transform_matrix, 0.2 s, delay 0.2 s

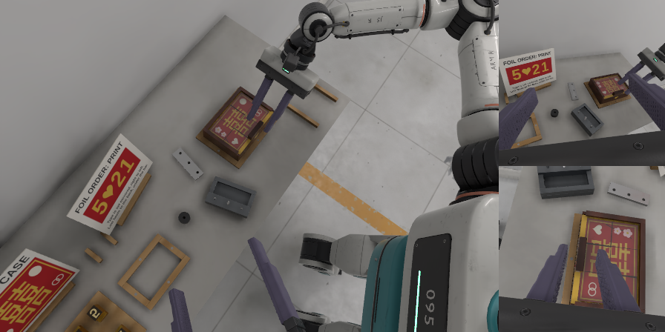R 435 -346 88, 22 53 -82, 92 -39 0, 40. L 447 25 345, 47 -75 -47, -65 -65 38, 128. Camera 445 26 859, -1 -31 -95, -97 -23 9
right matrix: 0.321 0.920 0.223 0.435 0.755 -0.391 0.526 -0.346 0.571 -0.001 -0.821 0.088; gripper: 0.040
left matrix: 0.589 -0.655 0.474 0.447 -0.124 -0.653 -0.747 0.025 0.799 0.381 -0.465 0.345; gripper: 0.128

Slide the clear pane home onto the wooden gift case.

right matrix: 0.321 0.921 0.222 0.415 0.755 -0.390 0.527 -0.395 0.571 -0.002 -0.821 0.140
left matrix: 0.588 -0.654 0.475 0.447 -0.124 -0.653 -0.747 0.024 0.799 0.381 -0.465 0.345
